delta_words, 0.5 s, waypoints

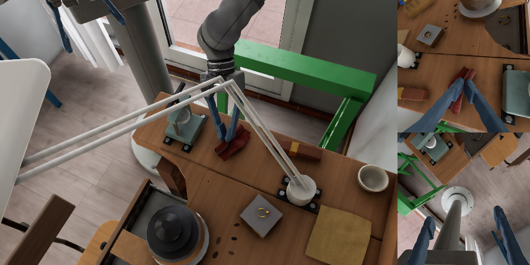R -304 490 553, 0 100 0, -84 0 -54, 124. L -8 694 369, 2 80 -60, -87 31 39, 1. Camera 731, -10 87 48, 99 11 0

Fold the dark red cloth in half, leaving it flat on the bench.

R right 0 tipaway 0 L left 18 down 10 away 8 tipaway 5 ccw 1 tipleft 5 close 1
